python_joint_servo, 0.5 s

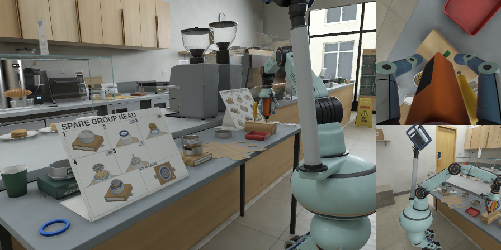R joints 39 38 63 5 73 -60, 467 -379 140, -2 0 -100, 94 34 -2, 65, tips 0 -40 146, 35 20 147, -35 21 147. Torso joints 244. Base. Camera -510 1101 400, 75 -63 -19, -65 -76 -3
arm.servo_j([0.677, 0.658, 1.108, 0.095, 1.269, -1.052])
arm.gripper.move(0.065)
arm.move_thumb(0.000, -0.040, 0.146)
arm.move_index(0.035, 0.020, 0.147)
arm.move_middle(-0.035, 0.021, 0.147)
torso.move(0.244)
base.move(0.000, 0.000, 0.000)

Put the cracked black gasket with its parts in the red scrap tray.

arm.servo_j([0.683, 0.640, 1.046, 0.093, 1.351, -1.049])
arm.gripper.move(0.066)
arm.move_thumb(0.000, -0.041, 0.146)
arm.move_index(0.036, 0.020, 0.147)
arm.move_middle(-0.036, 0.020, 0.147)
